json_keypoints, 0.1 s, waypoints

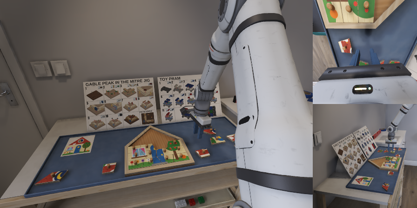R 558 -137 73, 0 0 -100, 99 10 0, 30. Camera 22 165 548, 87 -15 -47, -17 -98 -1
{"arm": {"points": [557.6, -136.1, 192.5, 533.0, -139.1, 72.5, 582.3, -134.0, 72.5]}}

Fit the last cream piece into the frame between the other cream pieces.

{"arm": {"points": [559.7, -212.9, 192.2, 535.3, -216.8, 72.2, 584.6, -211.2, 72.2]}}
